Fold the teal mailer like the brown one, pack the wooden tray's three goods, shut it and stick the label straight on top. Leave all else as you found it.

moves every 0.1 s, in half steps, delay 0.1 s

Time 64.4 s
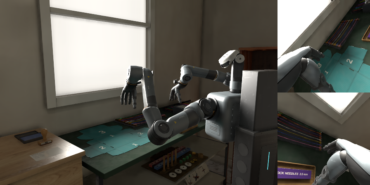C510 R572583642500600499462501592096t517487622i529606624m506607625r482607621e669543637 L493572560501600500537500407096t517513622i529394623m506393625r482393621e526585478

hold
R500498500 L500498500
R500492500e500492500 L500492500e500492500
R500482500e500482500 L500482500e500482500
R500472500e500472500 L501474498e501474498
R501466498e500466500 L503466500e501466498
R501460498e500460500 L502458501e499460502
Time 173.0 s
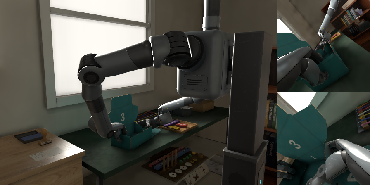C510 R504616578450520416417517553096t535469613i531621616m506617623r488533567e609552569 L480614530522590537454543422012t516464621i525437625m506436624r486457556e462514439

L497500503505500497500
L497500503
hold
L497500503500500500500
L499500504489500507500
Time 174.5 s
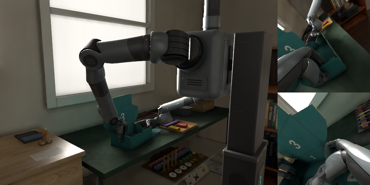C510 R504616578450520416417517553096t535470613i531621616m506617623r488533567e609553569 L480614531503600505449506414010t516467623i525441623m506440622r486457556e462500452

L500508503488500506500
L502508504480500512500
L500508503484500510500
L499508502
L497508500497500500500
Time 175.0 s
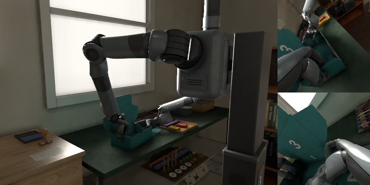C510 R504616578450519416417517553096t535470613i531621616m506617623r488533567e609553569 L480614531496600495449494414009t516467623i525442623m506441622r486457556e464495460

hold
hold
L500508503488500506500
L502508504481500510500
L502508504485500509500
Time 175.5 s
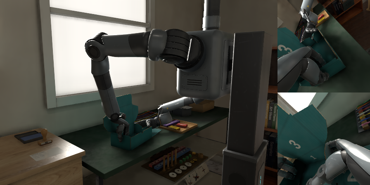C510 R504616578450520416417517553096t535470613i531621616m506617623r488533567e609553569 L480614531492599488449486415008t516467623i524443622m506442621r486457556e467491467

Lt503476490i500508497m500508497
hold
hold
hold
L500512500503500497500
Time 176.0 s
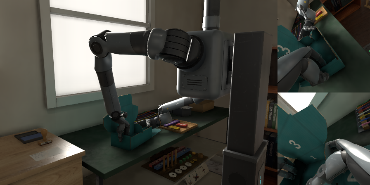C510 R504616578450520416417517553096t535470613i531621616m506617623r488533567e609552569 L480614531491599486450483415008t516467623i524443622m506442621r486457556e468490469

L498518499505500494500
L498524499505500494500t503475490i500506498m500506498
L498528499507500495500
Rt483499499 L498526499t504475490i499507498
Rt483499500
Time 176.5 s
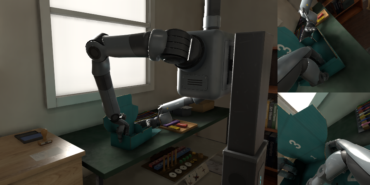C510 R504616578450520416417517553096t535470613i531621616m506617623r488533567e608552569 L480615531494600492449490414005t515466622i524445622m506444621r486457556e465494464

R502518494t483500501 L500522503
Rt484502502 L500522503
Rt484502501
Rt484501501
L499524502500500497500
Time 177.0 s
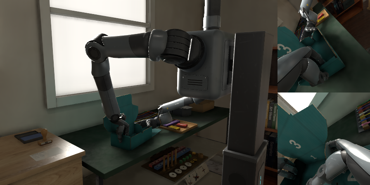C510 R504616578450520416417517553096t535470613i531622616m506617623r488533567e608553569 L480615531494600492449490414004t516466622i524445622m506444620r486457556e465494464

L500528500503500497500
L498532499504500495500
R499518494 L497532497505500494500
L497530497504500495500
hold
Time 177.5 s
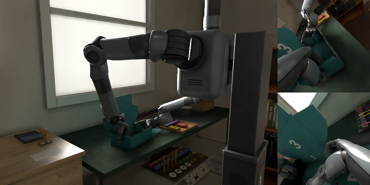C510 R504616578449520416417517554096t535470613i531621616m506617623r488533567e608553569 L480616531496600496449495414004t516466622i524446622m506445620r486456556e464498460

hold
L497534497
L497536497
L497536497
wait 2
L497538497
L497540497
hold
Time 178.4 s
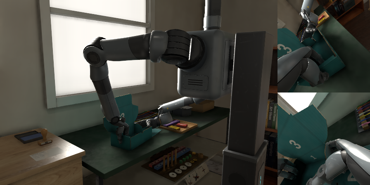C510 R504616578449520416417517554096t535470613i531621616m506617623r488533567e608553569 L480616531495600497448495414004t516467622i524447622m506446620r486457555e464498460

R499520494
L497540495
hold
hold
L497540495494498495500
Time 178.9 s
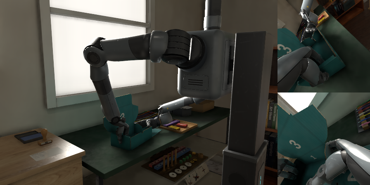C510 R504616578449520416417517554096t535470613i531621616m506617623r488533567e608553569 L480617531494600497448494415004t516467622i524447622m506446620r486457555e464499460

L497542495491498498500
L497542495491498498500
L497542495491498498500
L497540495493498497500
hold
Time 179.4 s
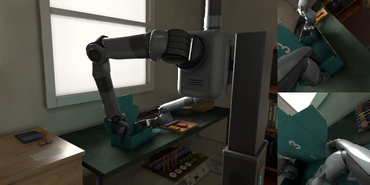C510 R504616578449520416417517554096t535469613i531621616m506617623r488533567e609553569 L480617531491599491449488415004t516466622i524446622m506446620r486457554e465496465

hold
hold
hold
hold
hold
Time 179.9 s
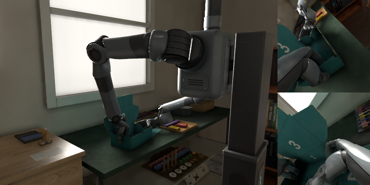C510 R504616578449520416417517554096t535469613i531621616m506617623r488533567e609553569 L480617531491599491449488415004t516467622i524446622m506446620r486457554e465496465

L498538493495498491500
L495538493494498488500
L495540493493498487500
L495542493493498487500
L493542492
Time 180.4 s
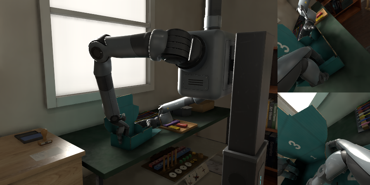C510 R504616578449520416417517554096t535470613i531621616m506617623r488533567e609553569 L480617531494599489448488415004t515467622i524447622m506446620r486457554e467495468

hold
hold
R501498511503498497500
R505478525500498490500
R499476527501498486500t488498498
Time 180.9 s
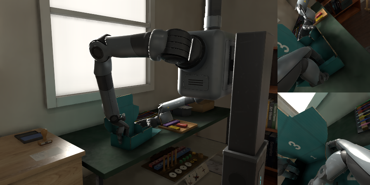C510 R505614579451522416418520553096t526471615i531620617m506617623r488533567e610552570 L480617531494599489448488415004t515467622i524447622m506446620r486457554e467494468

R486486520500496482500t497497498
R476492520498496477500
R475496518498496480500
R483502512498498490500
hold
